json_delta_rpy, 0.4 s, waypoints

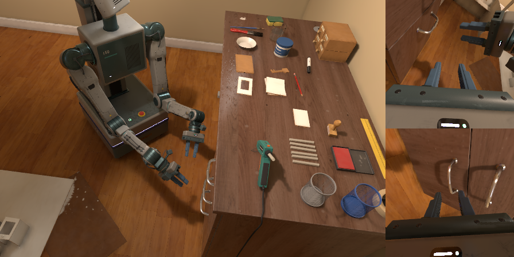R 810 -89 394, 72 37 -58, 43 42 80, 34. L 710 37 411, 57 -61 -55, -50 -79 36, 34. Camera 1277 -506 1583, -46 44 -77, 62 78 7

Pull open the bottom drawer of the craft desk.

{"right": {"position": {"x": 97.8, "y": 47.7, "z": -78.5}, "rotation": {"roll": -0.2, "pitch": -0.1, "yaw": 0.0}}, "left": {"position": {"x": 0.1, "y": 0.1, "z": -0.5}}}
